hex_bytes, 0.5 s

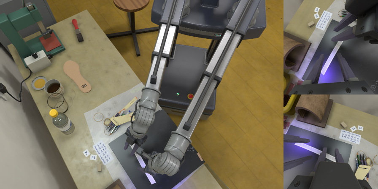R -61 997 222, -28 91 -30, -74 0 67, 27. L -2 999 168, -35 92 17, 42 0 91, 45. Camera 1077, -1 90 44, 100 1 0

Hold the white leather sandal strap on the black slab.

7887FF91C7FD8367FFAA478280191D8008397FE6FF
